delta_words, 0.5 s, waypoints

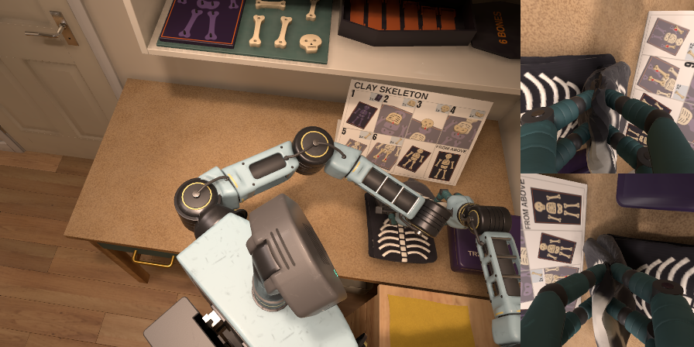R 512 989 427, 2 85 52, -4 52 -85, 0, tips 18 -6 131, 19 10 132, -19 4 127, -19 -15 128. L 382 990 432, 2 86 52, 4 -52 85, 1, tips 20 2 130, 19 -16 131, -19 -21 129, -19 -2 129. Base. Camera 1164, 0 88 47, 100 0 0

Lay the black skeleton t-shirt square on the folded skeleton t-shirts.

R left 2 down 29 near 32 tipnear 2t501532478i500456465m500471476r500532479 L left 2 down 29 near 31 tipnear 2 close 1t499474480i500544468m500538477r500467469 B500500500
